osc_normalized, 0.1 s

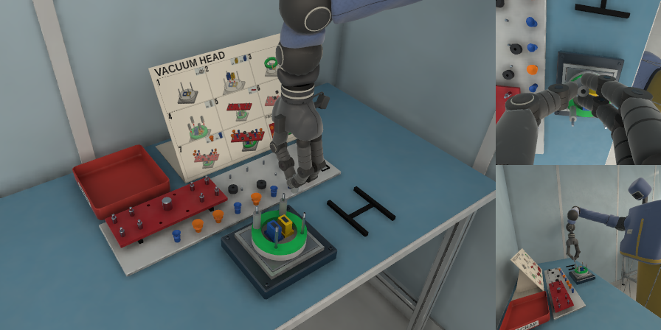R 681 -141 171, -4 -1 -100, -98 -18 4, 0, tips 0 -11 177, 15 13 178, -15 10 178. Base. Camera 101 261 755, 70 -35 -63, -45 -89 0

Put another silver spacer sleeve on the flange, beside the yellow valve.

[-0.110, 0.030, 0.017, 0.001, 0.000, -0.006, 1.00, 0.000, 0.000, 0.000, 0.000, 0.000, 0.000, 0.000, 0.000, 0.000, 0.000, 0.000, 0.000]
